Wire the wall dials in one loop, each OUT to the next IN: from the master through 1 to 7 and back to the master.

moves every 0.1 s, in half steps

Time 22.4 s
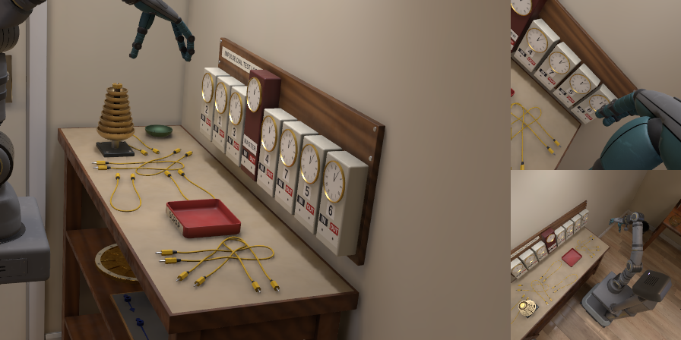C519 R463575615500600500594500534081t513490603i518589604m503590605e381574627

R502500500
B501504500
B503513501
B506525503
B510538504
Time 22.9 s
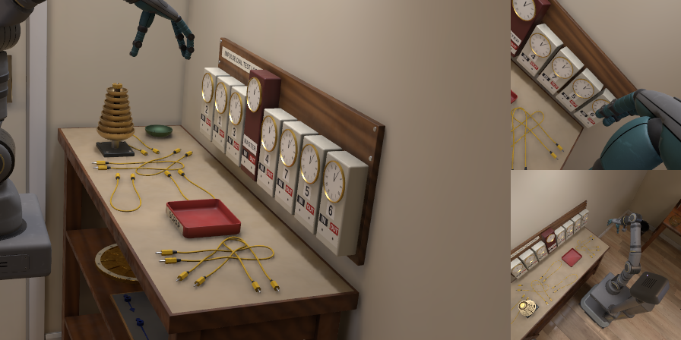C519 R462575622500600500594500535081t513490603i518589604m503590605e380574632

B513548505
B514556505
B515561506
B516564506
B516563507
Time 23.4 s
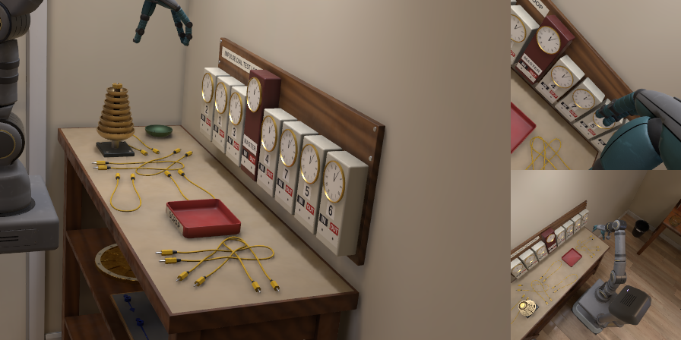C519 R459575657500600500593500537081t513490603i518589604m503590605e377574663

B515559506
B513552505
B511544504
B508533503
B505521502
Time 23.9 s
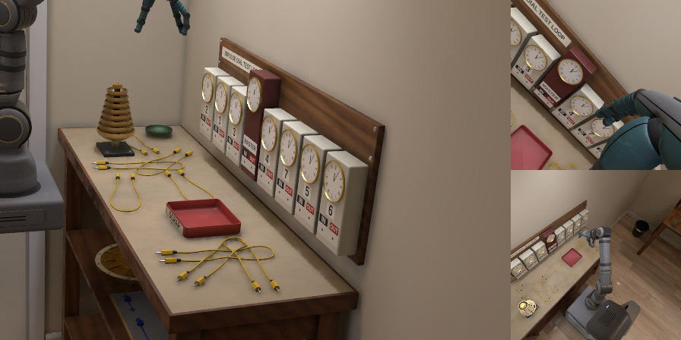C519 R456575683500600500592500538081t513490603i518589604m503590605e374574689

hold
hold
hold
hold
hold
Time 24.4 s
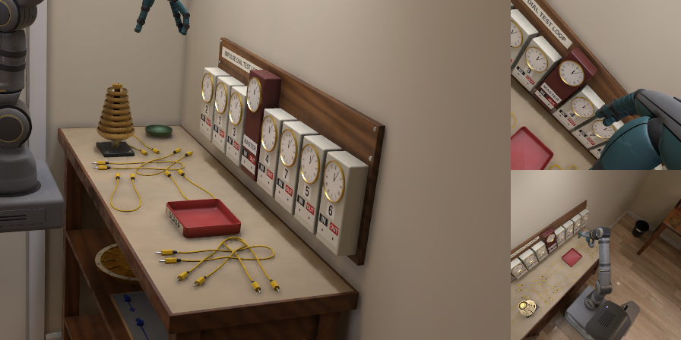C519 R456575683500600500592500538081t513490603i518589604m503590605e373574691

hold
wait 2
Ri499500500m500493500
Ri497500500m500474495
Ri496500500m501455478
Ri496500500m502456461
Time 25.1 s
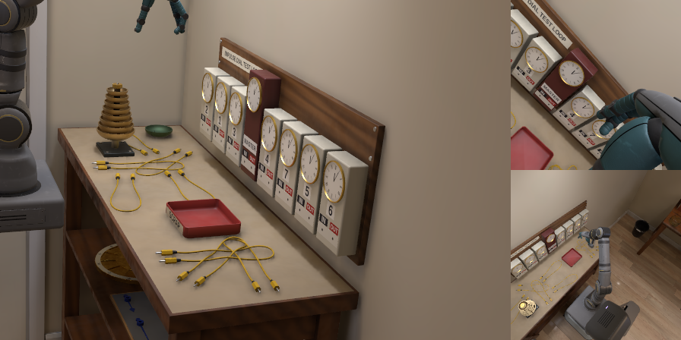C519 R456575683500600500592500538074t513490603i515589604m504564600e373574692

Rm501473463
Rm500490478
Rm501498494
Rm500499497
R502500500
R506502503m500500498
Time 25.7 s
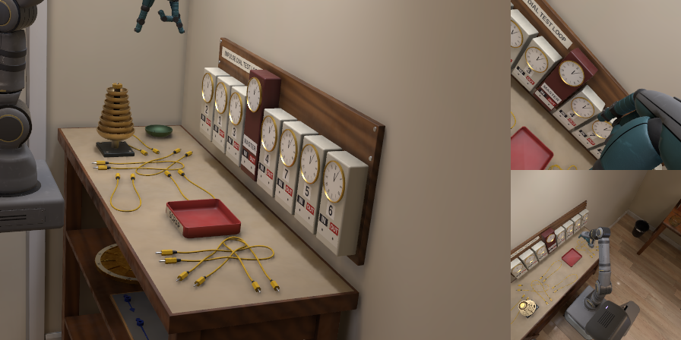C519 R456575683500600500592500538060t513489603i513588604m505537563e373574692

R513510508
R521520518502498502500
R532534528503496505500
R544548536505496507500
R553564546507496507500
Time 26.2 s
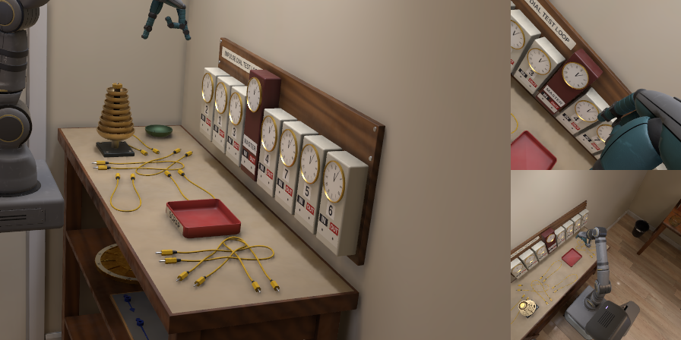C519 R460580687498600501592501540060t513489603i513588604m505537563e375574692

R559578553508496510500
R562594562510494510500
R563610566514496513500e533504506
R558622572518496513500e535506500
R552636574521498516500e536508492
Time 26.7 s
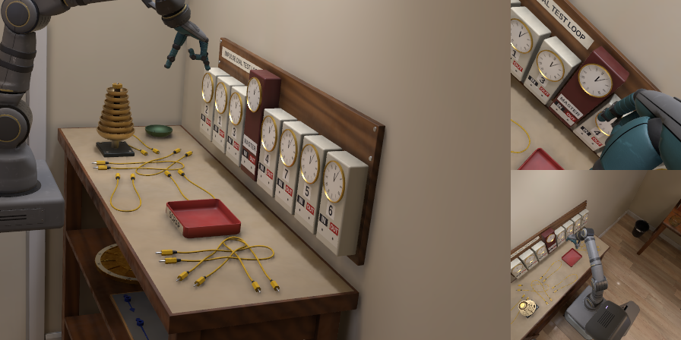C519 R473600700490599509590506543060t513489603i513588604m505537563e381575694

R544648581525500519500e539510487
R530644583527500519500e538510482
R515638586531502520500e535510478
R500628589533504518500e530510471
R486614591533506518500e524510466
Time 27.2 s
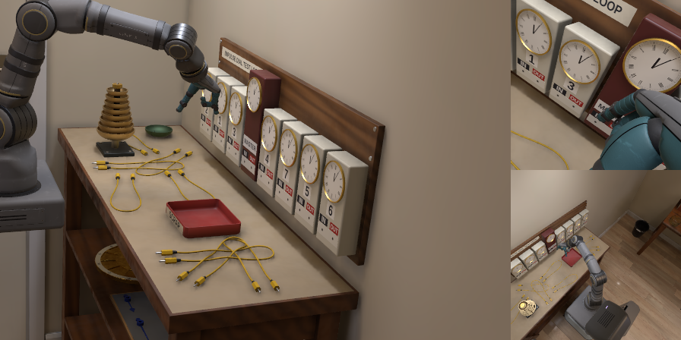C519 R478631719475593529589510544060t513489603i513588604m505537563e390577690

R474596589532506516500e517512460
R464576589532508514500e512512455
R458554586532508512500e505512452
R453534581531508508500e498510453
R450516574530508505500e492508454
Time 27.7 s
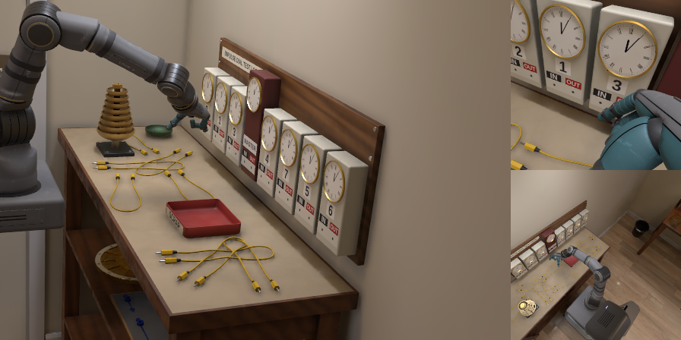C519 R470647739469580551591509541060t513489603i513588604m505537563e392580681

R451502566526508503500e488508455
R453490559522508502500e485508457
R455484549518506501500e483508460
R460480540516506499500
R464480530514504499500
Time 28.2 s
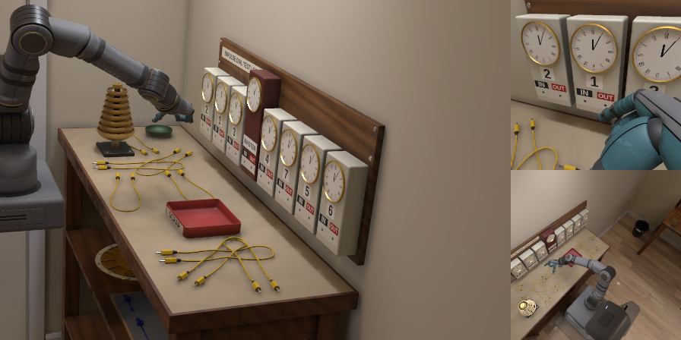C519 R460645751471570565593504537060t513489603i513588604m505537563e389581672

R471482523511504498500
R478484518507502497500
R486488512504502499500
R493494507
hold
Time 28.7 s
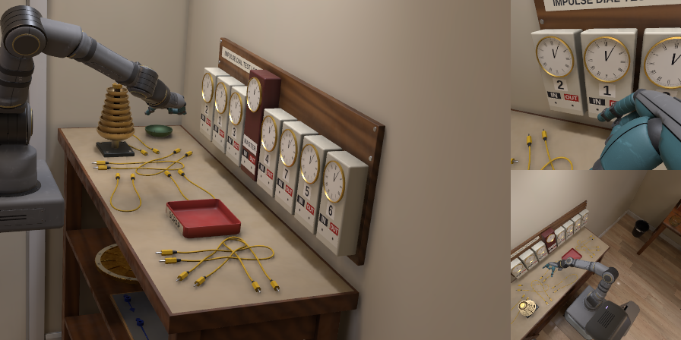C519 R456642755474567569594500535060t513489603i513588604m505537563e386581670

hold
R500500500
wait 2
R506532513500500498500t500505501i500495501
R511568526t500509500i500490496
R515602539t500511496i500488492
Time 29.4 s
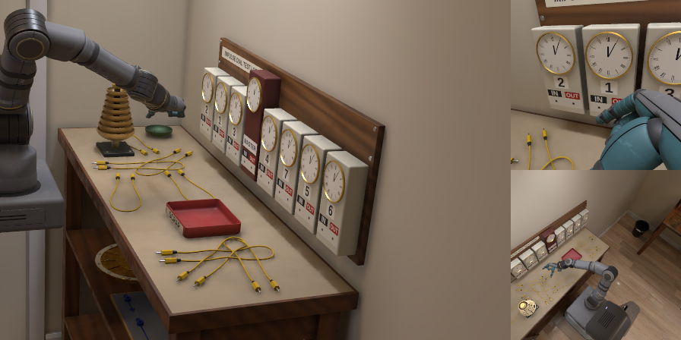C519 R456646757474567570594500535053t513494604i513582606m505537563e390584668

R516620544500502500500t500513489i500491489
R515628543t500512487i500491488
R512630537t500511490i500490493
R506616523t501511495i501489497
R502596513t501510498i501491499
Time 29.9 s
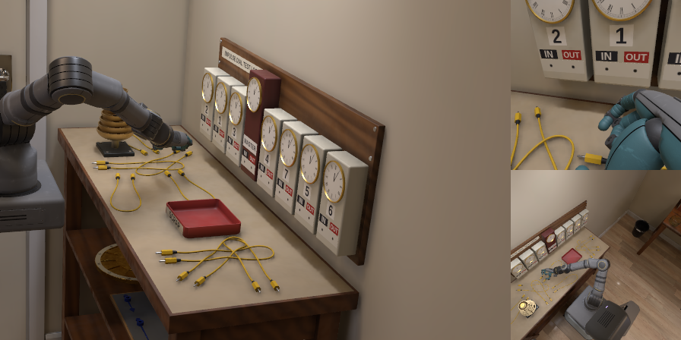C519 R459672765474567570594500535026t513512591i513565592m505537563e414606661

R499560504t501505499i501495500
Ri501496500
hold
Ri500498500
Rt500503500
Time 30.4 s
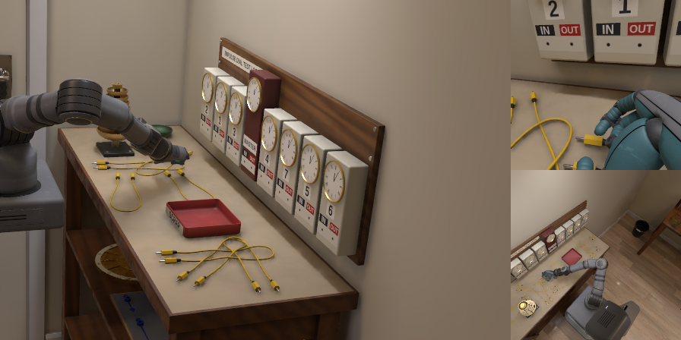C519 R459680766475567570594499534017t514517590i515558592m505537563e418614660

Rt500504500
Rt499501500i500497499
R502498498t500505499i501494498m500500498
Rt500500499i500499500m500500499
Rt501501500i500502500m500500501
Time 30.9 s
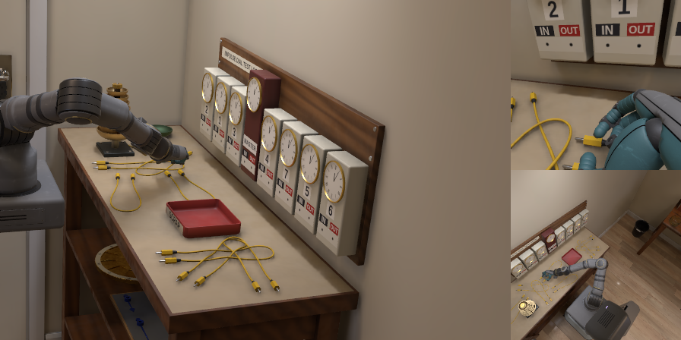C519 R459680766475567570594499534011t514522590i515554591m505537561e418614660

Rt500500501m500500501
Rt500500501
hold
hold
R521512520500498500500
R538528535500494500500
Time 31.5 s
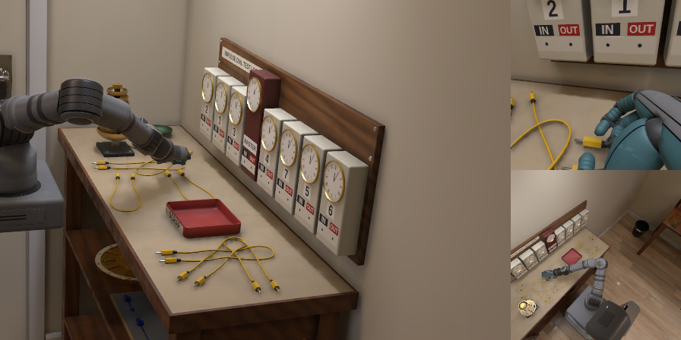C519 R461681767474567570594499535013t514522591i515557591m505537562e419614660

R544542540
R533546528500494500500
R518542515
R507534505
R500522502
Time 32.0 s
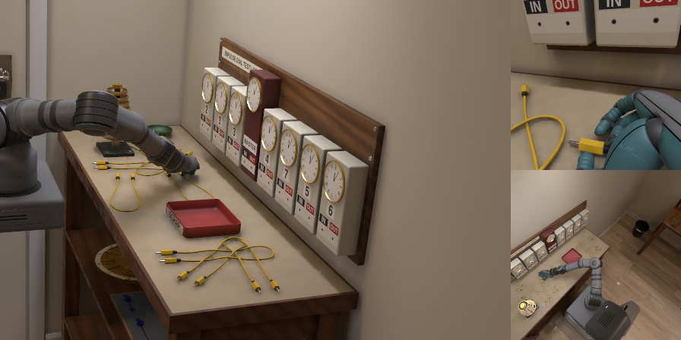C519 R466689772472567569592500538013t516521591i515557591m505537562e426621667

hold
hold
Rt495500500
Rt494500500
Rt495503500i500498500
Rt496505501i500496501
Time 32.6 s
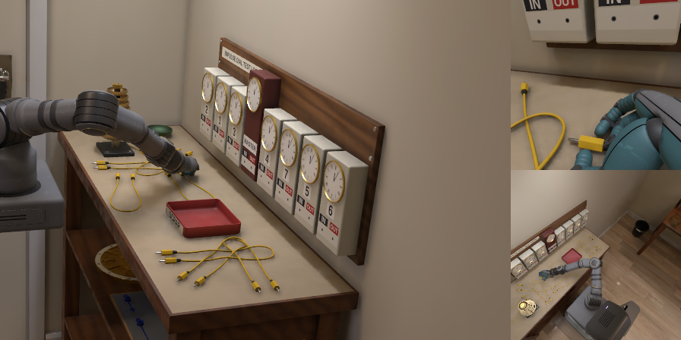C519 R466690772471567569592500538012t518522590i515557591m505537562e426621667

hold
Ri500495500
Ri501495500
Rt496503499i501495499
Rt496504499i501495500
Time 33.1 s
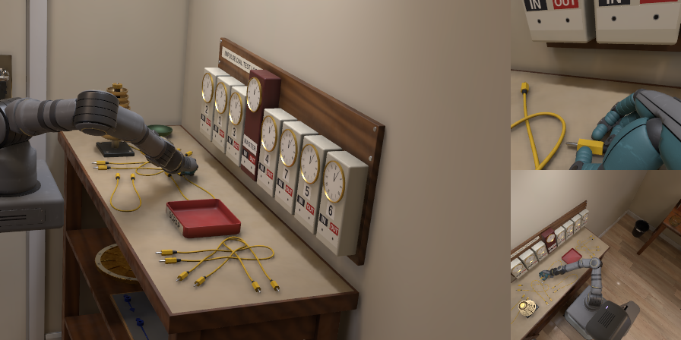C519 R466690772471567569592500538006t519525591i515550592m505537562e426621667

Ri500495500
Rt496504499i500495500
R502506500t496504500i500495500
Rt496505500i500498500
Rt497508496i502492495m500500499
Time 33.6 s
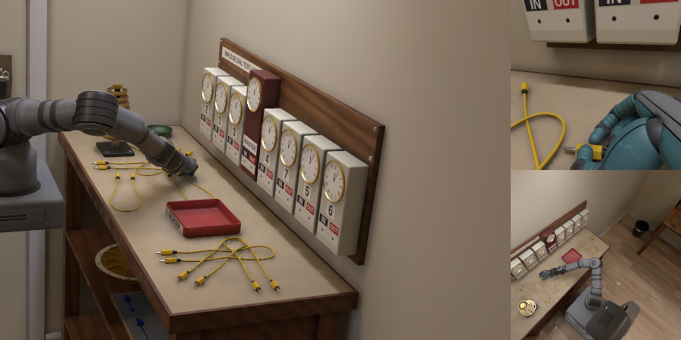C519 R466690772472567569592500538002t519526591i515546592m505536562e426621667

Rt499517490i504485488m500500497
Rt500523483i505479481
Rt500523485i504480483m500500497
Ri504481485m500500497
hold
